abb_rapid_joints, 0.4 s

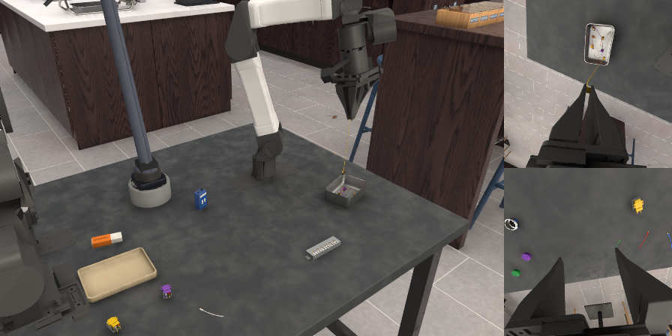R joints 1 25 74 82 90 -3, 397 -296 121, -1 0 -100, -6 100 0, 75. L joints -51 -17 99 84 84 52, 232 428 210, 23 11 -97, -95 -21 -25, 7. Camera 892 -250 575, -75 46 -48, 52 85 0
T_ROB_R: MoveAbsJ [1.0,25.2,73.8,81.6,90.0,-2.7], vmax, fine, tool0;
T_ROB_R: g_MoveTo 75.0;
T_ROB_L: MoveAbsJ [-51.2,-16.8,99.3,84.3,83.6,52.3], vmax, fine, tool0;
T_ROB_L: g_MoveTo 6.8;

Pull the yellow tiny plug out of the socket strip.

T_ROB_L: MoveAbsJ [-53.2,-15.2,97.9,84.4,83.6,52.7], vmax, fine, tool0;
T_ROB_L: g_MoveTo 0.0;
